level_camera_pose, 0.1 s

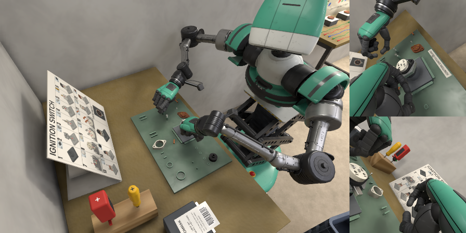R -59 655 612, -44 79 -41, -31 -57 -76, 3, tips 18 34 106, 18 60 108, 6 43 74, -10 40 66, -21 39 60. L 78 673 499, 0 100 0, 54 0 -84, 0, tips 18 -38 106, 20 -52 108, 7 -44 66, -10 -41 60, -22 -41 54. Base. Camera 745, 0 74 67, 100 0 0
R485664403456579459469443424003t500500500i500500500m500500500r500500500l500500500 L520668375500600500554500416000t500500500i500500500m500500500r500500500l500500500 B500500500

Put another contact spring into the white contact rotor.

R485664403456579459469443424002i500499500l501499500 L515662386500600500568500427000t501497499i500504498
